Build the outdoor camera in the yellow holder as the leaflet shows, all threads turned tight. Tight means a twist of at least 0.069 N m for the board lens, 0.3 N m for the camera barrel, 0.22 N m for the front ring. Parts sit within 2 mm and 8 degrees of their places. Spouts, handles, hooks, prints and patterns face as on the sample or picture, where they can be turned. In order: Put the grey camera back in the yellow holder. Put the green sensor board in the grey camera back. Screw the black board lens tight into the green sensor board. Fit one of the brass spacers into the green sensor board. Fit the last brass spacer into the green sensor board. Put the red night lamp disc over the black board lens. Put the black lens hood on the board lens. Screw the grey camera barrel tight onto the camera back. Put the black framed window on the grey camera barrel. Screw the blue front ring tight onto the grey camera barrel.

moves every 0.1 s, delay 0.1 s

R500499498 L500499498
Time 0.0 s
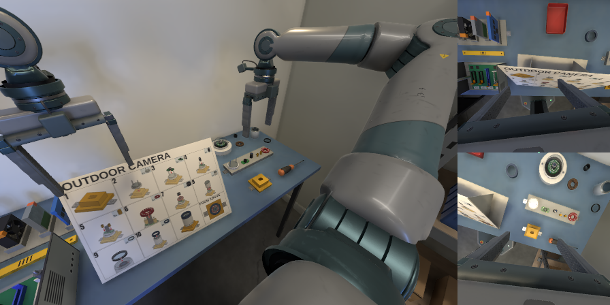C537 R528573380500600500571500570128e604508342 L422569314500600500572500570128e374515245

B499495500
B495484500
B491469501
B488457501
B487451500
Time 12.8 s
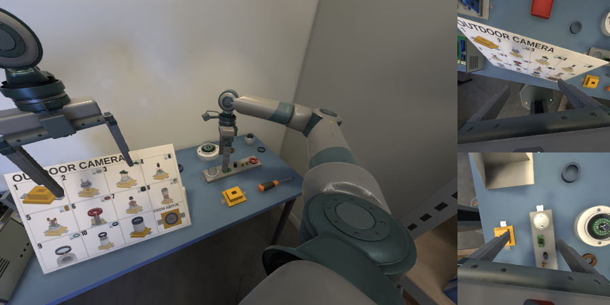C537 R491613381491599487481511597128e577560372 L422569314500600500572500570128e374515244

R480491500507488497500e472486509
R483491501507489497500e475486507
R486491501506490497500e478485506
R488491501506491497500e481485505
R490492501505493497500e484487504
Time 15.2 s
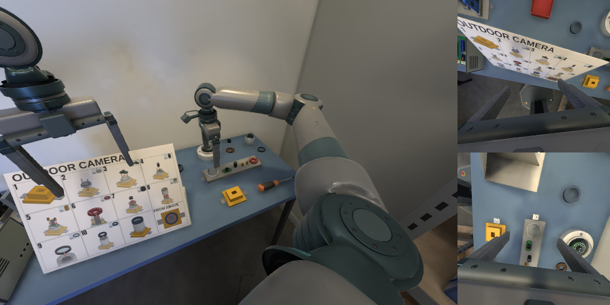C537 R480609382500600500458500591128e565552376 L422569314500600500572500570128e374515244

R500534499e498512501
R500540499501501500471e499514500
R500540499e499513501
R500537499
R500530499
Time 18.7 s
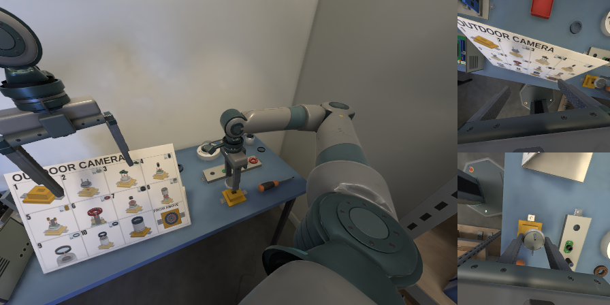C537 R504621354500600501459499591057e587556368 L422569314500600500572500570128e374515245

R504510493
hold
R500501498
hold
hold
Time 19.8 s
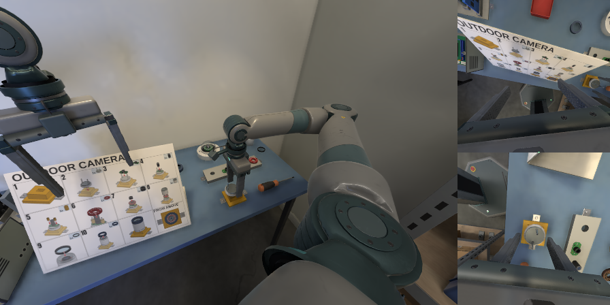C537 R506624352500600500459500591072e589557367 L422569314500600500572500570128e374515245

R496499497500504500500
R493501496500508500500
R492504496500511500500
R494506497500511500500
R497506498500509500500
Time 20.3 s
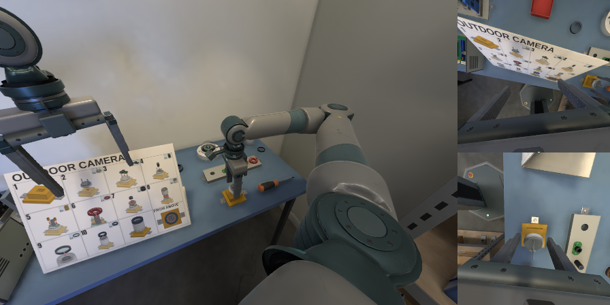C537 R504625351500600500469500595072e587557368 L422569314500600500572500570128e374515245

R499504498500506500500
hold
hold
hold
hold
R501499500499498505500
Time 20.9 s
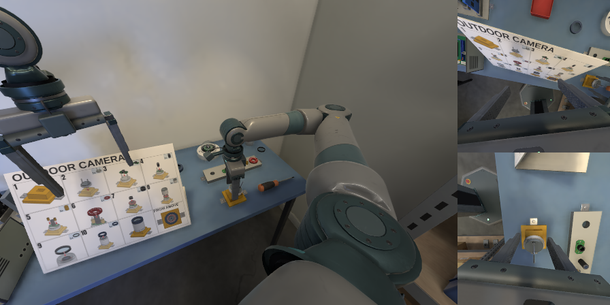C537 R503626351500600500474500597072e586558368 L422569314500600500572500570128e374515245

R503500501497495511500
R506502501495493516500
R507502501493492519500
R507502501493492520500
R505501502493492520500
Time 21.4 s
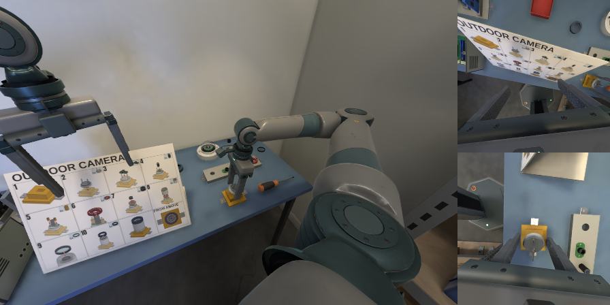C537 R505627351483598493467501594072e599558361 L422569314500600500572500570128e374515245

R504500501495493517500
R503499501496495513500
R503499500498497508500
hold
hold
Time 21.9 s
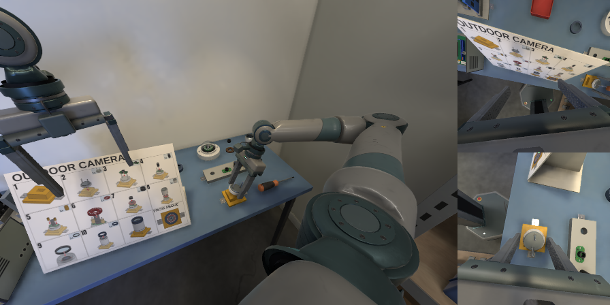C537 R507628352465592484459500591072e614558349 L422569314500600500572500570128e374515245

hold
hold
R500499499500500500481
hold
hold
hold
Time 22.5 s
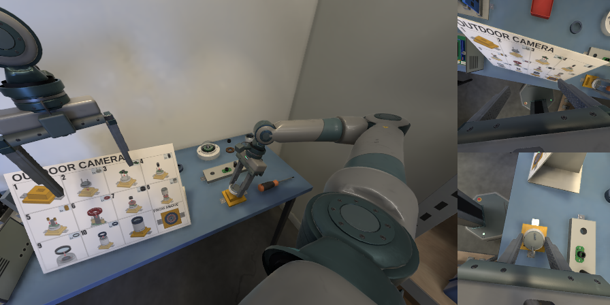C537 R507628352465592484459500591057e614558349 L422569314500600500572500570128e374515245

hold
R500499498500500500495
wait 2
R500497499
R499494499501500499500
R499492498503500495500
R499491498505500490500
R498492497507500485500
R498494498508500481500
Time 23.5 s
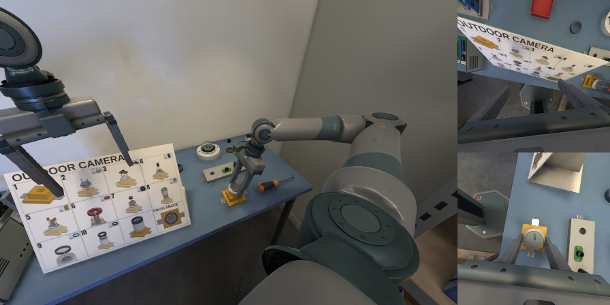C537 R506626352471595487459500591057e609558353 L422569314500600500572500570128e373515245

R498496498509500480500
R498497498509500481500
R498497498508500484500
R499497499506500488500
hold
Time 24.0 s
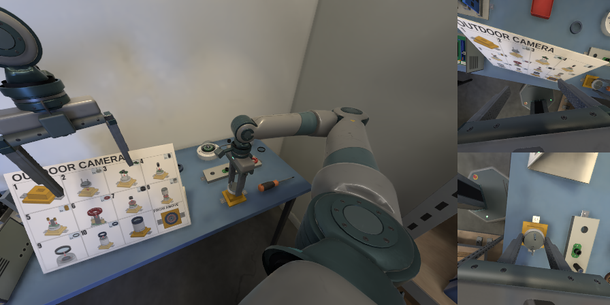C537 R506625351494600497459500591057e594558364 L422569314500600500572500570128e374515245

hold
hold
hold
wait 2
R499500498
R500502498e497498501
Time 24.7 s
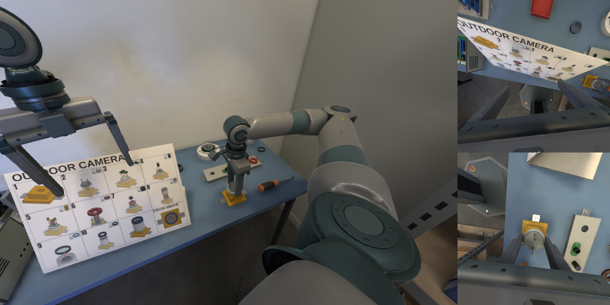C537 R506624352500600500459500591057e589558367 L422569314500600500572500570128e374515245

R500505498500499500500
R500506498
R500506498
R500506499
R500506499
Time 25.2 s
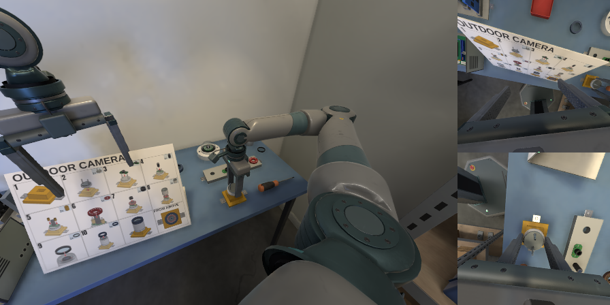C537 R506627352500600500458500591057e589559367 L422569314500600500572500570128e374515245

R500506498
R500505498
R500505498
R500506499
R500506498
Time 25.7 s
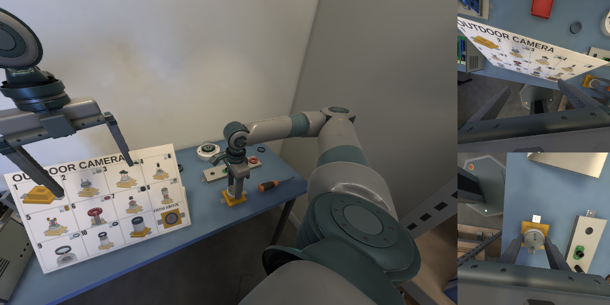C537 R506629352500600500458500591057e589559367 L422569314500600500572500570128e374515245

R500505498
R500499499
hold
hold
hold
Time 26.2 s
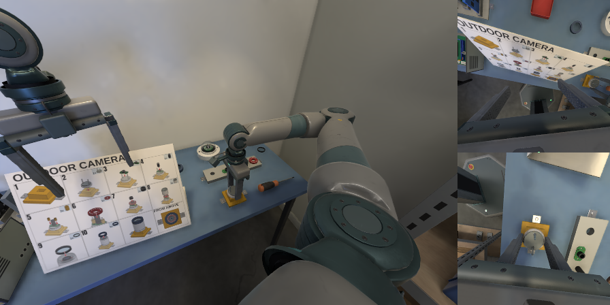C537 R506630352500600500458500591057e589560367 L422569314500600500572500570128e374515245

hold
hold
R500499498500500500513
hold
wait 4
R500493499
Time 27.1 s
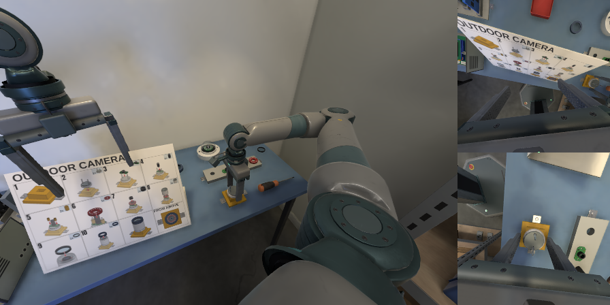C537 R506630352500600500458500591070e589560367 L422569314500600500572500570128e374515245

R500486499
R500474499
R499464502
R496458513
R493459528
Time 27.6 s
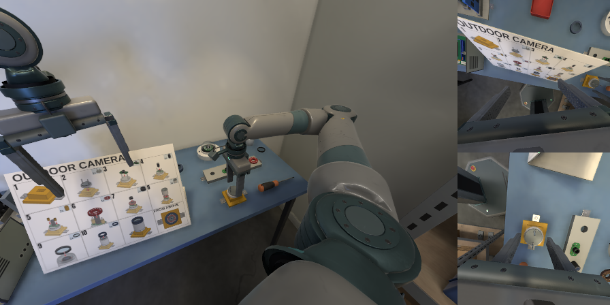C537 R506622352500600500458500591070e589558367 L422569314500600500572500570128e374515245

R490468543500501499500
R488480553500501499462
R487491558
R487501560e485500507
R488513555e485502507
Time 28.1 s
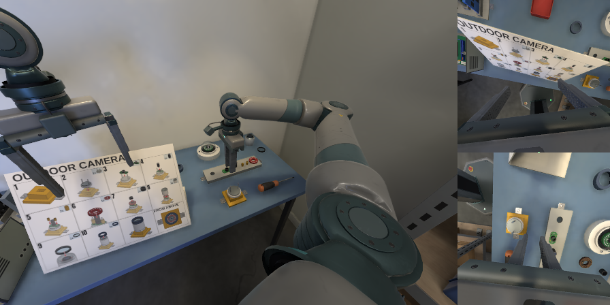C537 R501612371500600499459501591032e586555368 L422569314500600500572500570128e374515245

R490523548
R493530534
R496533520
R498528509
R500520503
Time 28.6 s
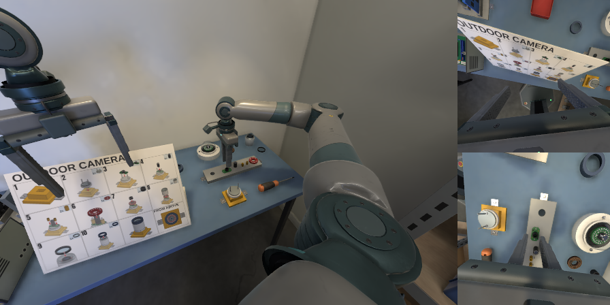C537 R498622387501600499459501591032e581557370 L422569314500600500572500570128e374515244

R500511500
hold
hold
hold
hold
R500502499
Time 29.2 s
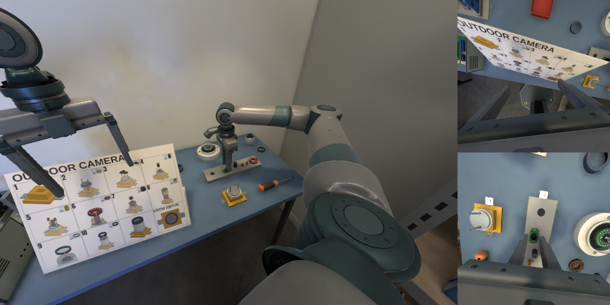C537 R498627388500600500459500591032e581559371 L422569314500600500572500570128e374515244

R500506499
R500511499500501500500
R500514499
R500513498
R500510498
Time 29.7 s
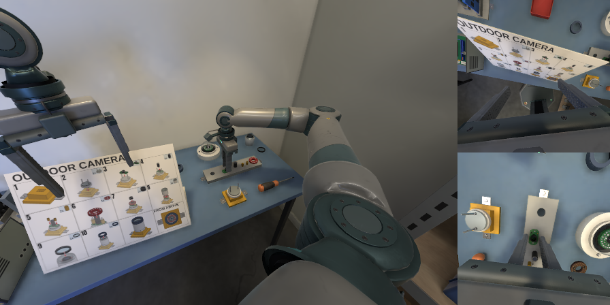C537 R498631388501600500460501591032e581561371 L422569314500600500572500570128e374515244

hold
hold
hold
R500499499
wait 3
R500498499501500500483
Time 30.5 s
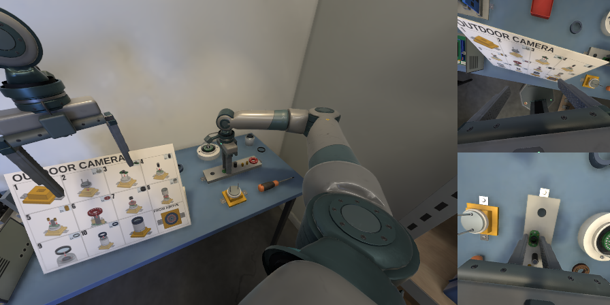C537 R498633388500600500460500591032e581561371 L422569314500600500572500570128e374515244

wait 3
R500499498500500500495
hold
hold
R500492499
R500484498
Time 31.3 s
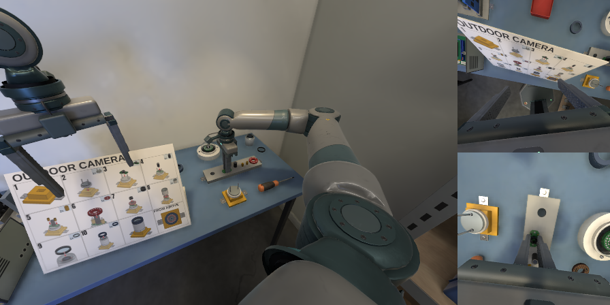C537 R498632387500600500460500591018e581561370 L422569314500600500572500570128e374515244

R501469496
R502457491
R504448480
R507447468e506483497
R510458453e509485496
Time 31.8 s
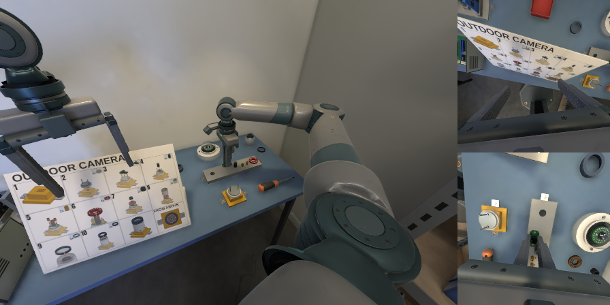C537 R498619384500600501460499592018e582558370 L422569314500600500572500570128e374515244

R513471442499499500500
R514486435
R515496434
R513505441
R510510452
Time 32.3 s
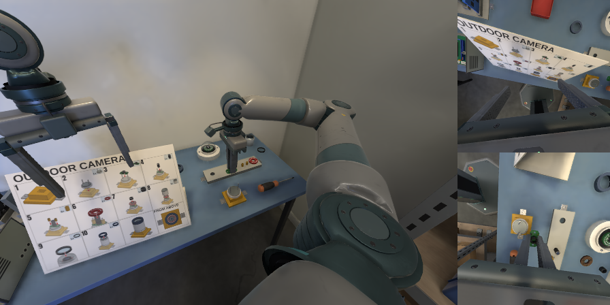C537 R504611359500600501459499591018e587555368 L422569314500600500572500570128e374515245

R506514468
R503514482
R502511492
hold
R500501498
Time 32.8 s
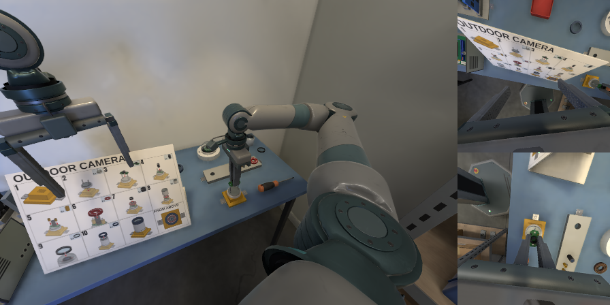C537 R506615352500600500459500591018e588556367 L422569314500600500572500570128e374515245

hold
hold
R500500498
R500502499
R500505499
R500506499
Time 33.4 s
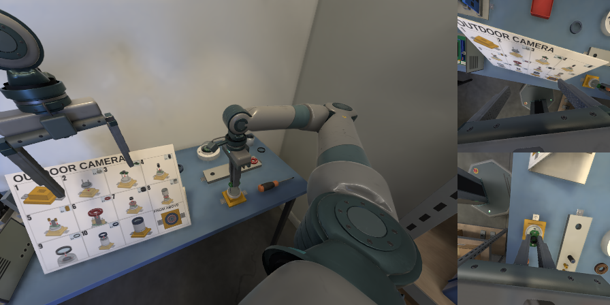C537 R506616352500600500459500591018e589556367 L422569314500600500572500570128e374515245

R500506498
R500506498
R500506499
R500506499
R500506499
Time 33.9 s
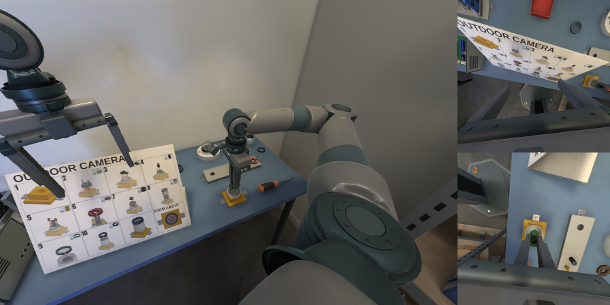C537 R506620352500600500459500591018e589557367 L422569314500600500572500570128e374515245

R500506498
R500506498
R500506499
R500505499
R500505499
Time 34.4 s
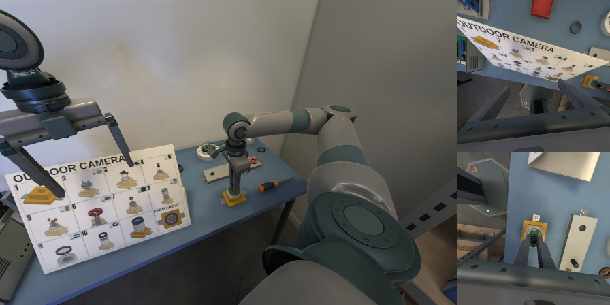C537 R506622352500600500459500591018e589558367 L422569314500600500572500570128e374515245

R500506498
R500506498
R500506499
R500506499
R500505499
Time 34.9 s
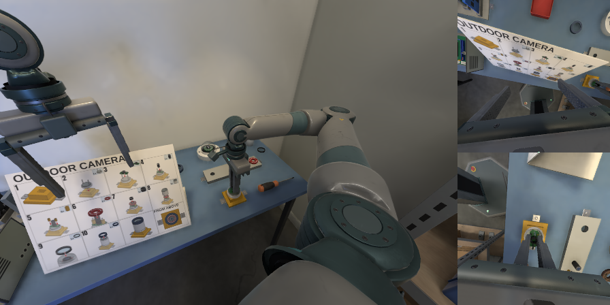C537 R506625352500600500459500591018e589559367 L422569314500600500572500570128e374515245

hold
R500499499
hold
hold
hold
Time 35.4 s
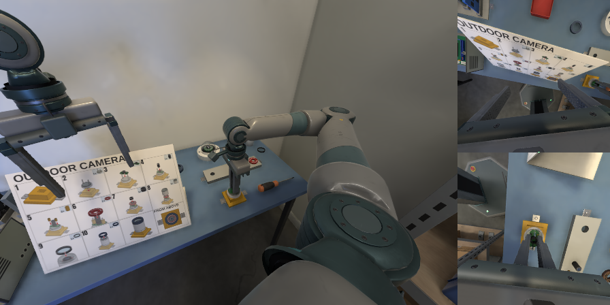C537 R506625352500600500459500591018e589559367 L422569314500600500572500570128e374515245

R500499498
hold
R500499498500500500512
hold
hold
hold
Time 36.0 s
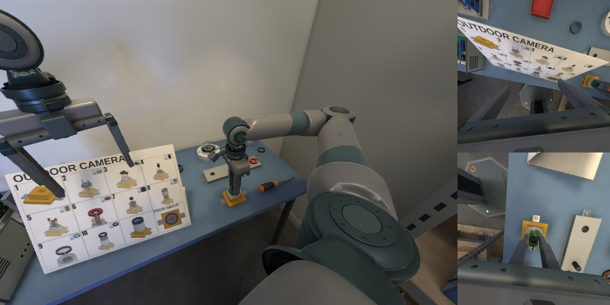C537 R506625352500600500459500591030e589559367 L422569314500600500572500570128e374515245

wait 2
R500492499
R500485499501499500500
R500474501501497500500
R500468505501494500500
R501471515500488500500
R502478527500482500500
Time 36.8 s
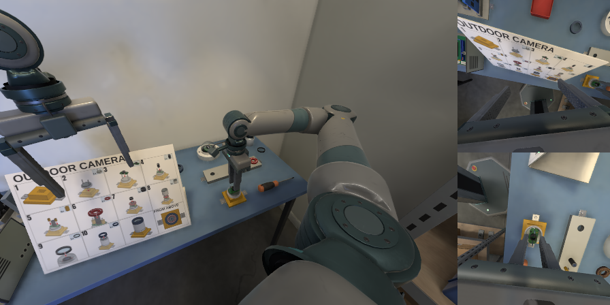C537 R506619352500600500456500590030e589558367 L422569314500600500572500570128e374515245

R503487535500478500500
R503493539500476500500
R503496541500475500500
R503497541501475500500
R503498541501475500500
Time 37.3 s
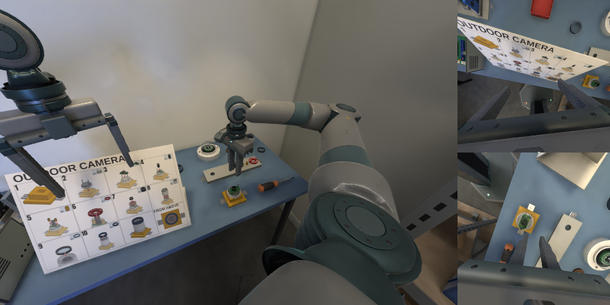C537 R506613368500600499430500571030e591557366 L422569314500600500572500570128e374515245

R503499541501475500500
R503500541501475500500
R503501541501475500500
R503504540501476500500
R503507538501476500500
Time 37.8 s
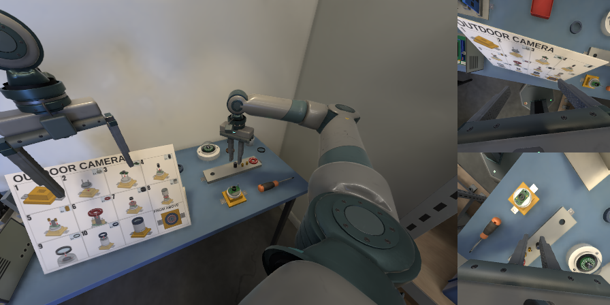C537 R508614385500600499410500543030e590557366 L422569314500600500572500570128e374515245

R502516530501479500500e494502504
R502523521501484500500
R501524510501490500500
R500519504
R500511500
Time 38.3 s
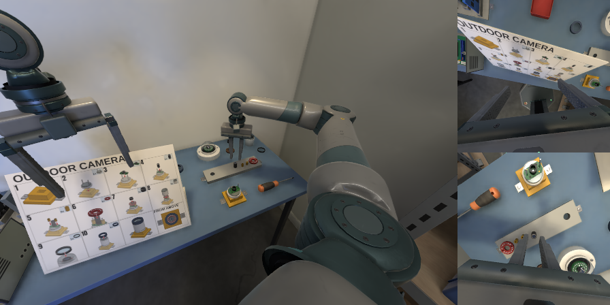C537 R508621395500600499402500520030e589559367 L422569314500600500572500570128e374515244

hold
hold
hold
hold
R500502499
R500506499
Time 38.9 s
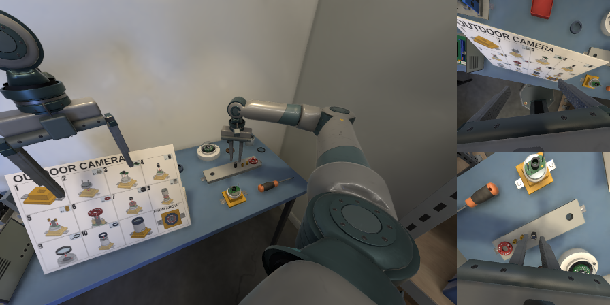C537 R508624395500600500402500519030e589559367 L422569314500600500572500570128e374515244

R500512499
R500515498
R500513498
R500509498
hold
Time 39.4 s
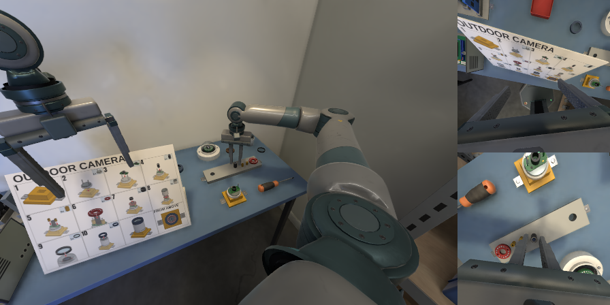C537 R508629395500600500402500519030e589561367 L422570314500600500572500570128e374515244

R500502499
hold
R500499499
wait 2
R500498499500500500482
hold
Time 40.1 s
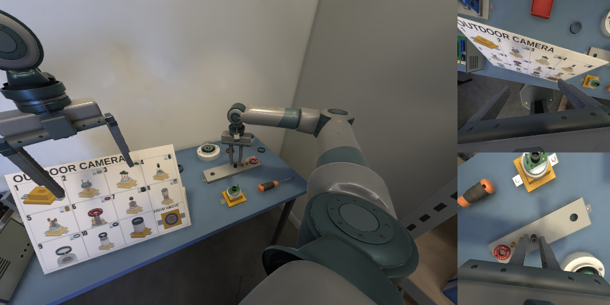C537 R508630395500600500402500519030e589561367 L422570314500600500572500570128e374515244

hold
hold
hold
R500499498501500500494
hold
hold
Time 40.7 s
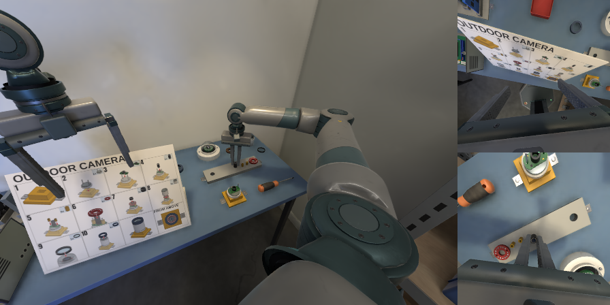C537 R508630395500600500402500519017e589561367 L422570314500600500572500570128e374515244

R500499499500500500500
hold
hold
R500493499
R500486498500499500500
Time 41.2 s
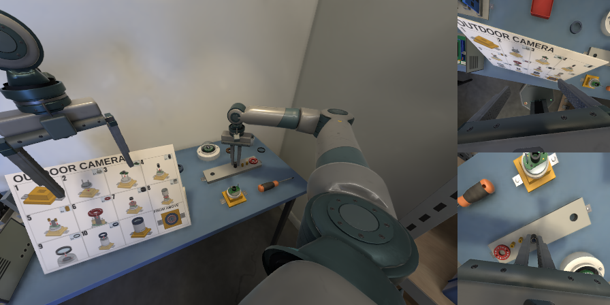C537 R508630395500600500402500519017e589561367 L422570314500600500572500570128e374515244

R500475497500494500500
R500466495500488500500
R499460490500482500500
R499459484500479500500
R498464475500478499500
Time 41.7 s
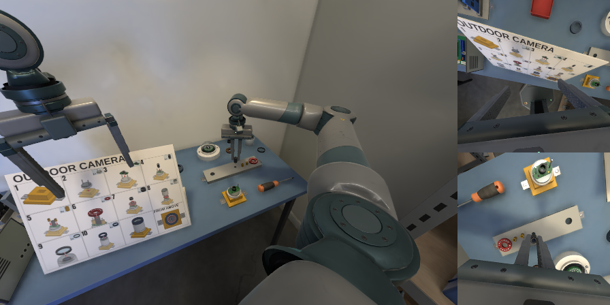C537 R508619394500600500400500506017e589559367 L422570314500600500572500570128e374515244

R498470468500477499500
R497479461500477499500
R497485458500477500500
R497492455499477500500e502495498
R498496454499477500500
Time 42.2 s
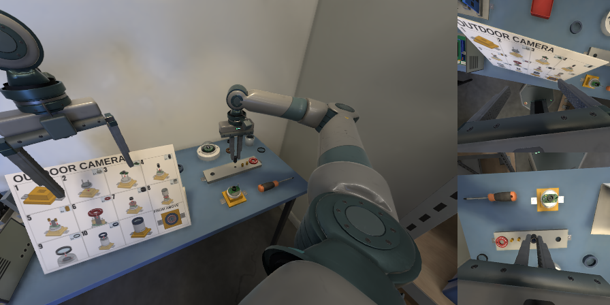C537 R507609379500600501404500471017e590556366 L422569314500600500572500570128e374515245

R498498454499477500500
R497499454499477500500
R497501454499477500500
R497503454499477500500
R497507458499478500500
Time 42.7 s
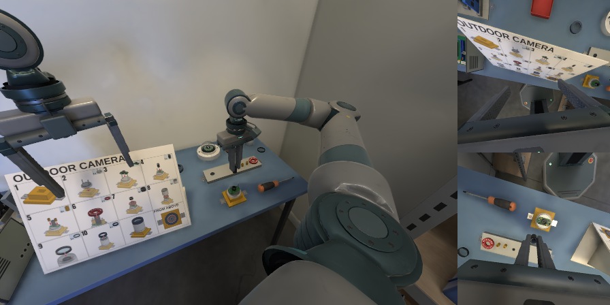C537 R506609362500600501417500444017e590555366 L422569314500600500572500570128e374515245

R497511465500481500500
R498513476500487500500
R499513487
R500508494499497500500
hold
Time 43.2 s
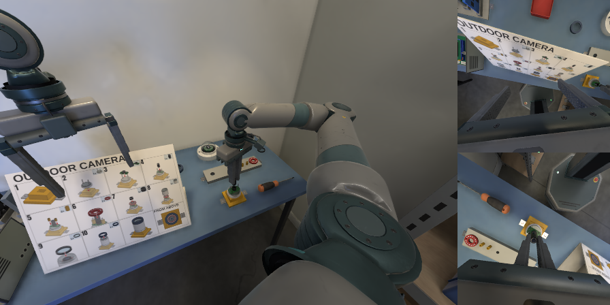C537 R505614352500600500430500428017e588557367 L422569314500600500572500570128e374515245

hold
hold
R500500499
R500502499
R500504499
R500505499
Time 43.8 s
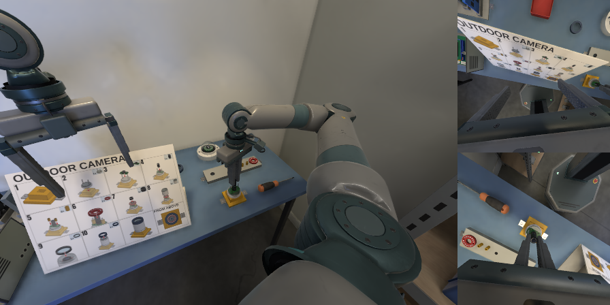C537 R505615352500600500431500428017e588557367 L422569314500600500572500570128e374515245

R500505498
R500505498
R500505498
R500506499
R500505499
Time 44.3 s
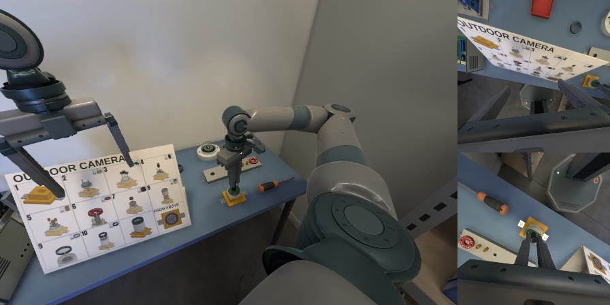C537 R505617352500600500431500428017e588558367 L422569314500600500572500570128e374515245

R500503499
R500499499
hold
hold
hold
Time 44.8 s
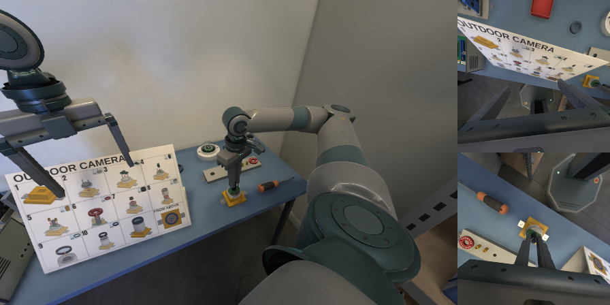C537 R505618352500600500431500428017e588558367 L422569314500600500572500570128e374515245

hold
R500499498
R500499498501510500500
R500499498501531500500
R500499499500551500500
R500500499500564500500
